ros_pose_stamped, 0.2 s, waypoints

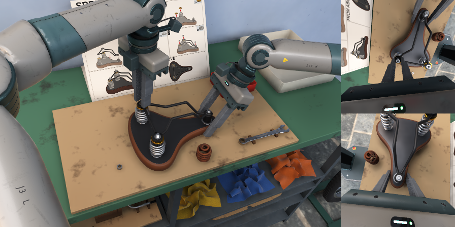R 579 -141 33, 0 42 -91, 100 0 0, 55. L 640 28 129, 0 0 -100, -94 -35 0, 20. Base. Camera 109 207 676, 61 -31 -73, -38 -92 8
right_pose: {position: {x: 0.5787, y: -0.1406, z: 0.0331}, orientation: {x: -0.692, y: -0.688, z: -0.153, w: 0.155}}
right_gripper: {position: 0.0549}
left_pose: {position: {x: 0.6400, y: 0.0275, z: 0.1295}, orientation: {x: -0.821, y: 0.571, z: 0.001, w: 0.001}}
left_gripper: {position: 0.0197}
base: {forward: 0.0000, left: 0.0000, turn_left: 0.000}

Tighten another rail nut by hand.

right_pose: {position: {x: 0.5785, y: -0.1402, z: 0.0337}, orientation: {x: -0.690, y: -0.690, z: -0.153, w: 0.156}}
right_gripper: {position: 0.0449}
left_pose: {position: {x: 0.6399, y: 0.0272, z: 0.1289}, orientation: {x: -0.952, y: 0.306, z: 0.002, w: 0.001}}
base: {forward: -0.0003, left: -0.0001, turn_left: 0.000}
